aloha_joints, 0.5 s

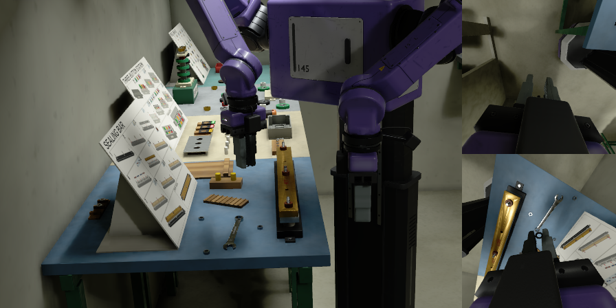R joints 141 13 37 133 -51 -43 19, 327 -92 181, 0 -1 -100, 96 -28 1, 15. L joints 140 45 21 122 -56 -58 6, 420 260 171, 0 0 -100, -86 -50 0, 26. Torso joints 828. Base. Camera 1388 802 655, -71 -63 -31, -64 76 -6
[2.436, 0.780, 0.360, 2.133, -0.985, -1.019, 0.101, 0.27, 2.459, 0.226, 0.654, 2.326, -0.894, -0.742, 0.334, 0.16, 0.828, 0.000, 0.000, 0.000]

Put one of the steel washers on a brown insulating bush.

[2.437, 0.779, 0.361, 2.133, -0.984, -1.019, 0.101, 0.27, 2.372, -0.106, 0.784, 2.262, -0.987, -0.581, 0.514, 0.14, 0.828, 0.000, 0.000, 0.000]
